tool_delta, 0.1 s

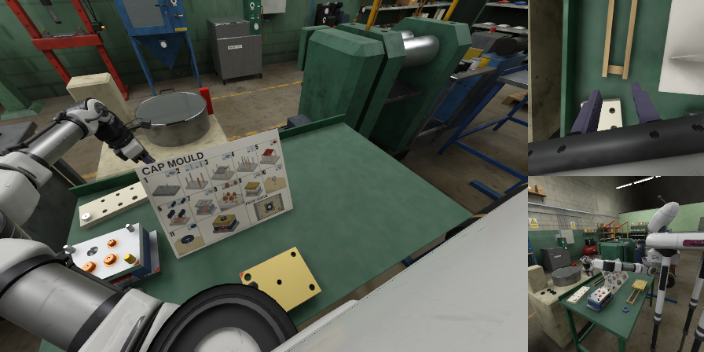R -388 455 485, 25 95 19, 69 -4 -73, 42. Base. Head -26 47. Camera 605, 0 73 68, 100 0 0

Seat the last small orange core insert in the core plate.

R550512526505499487500 B500500500
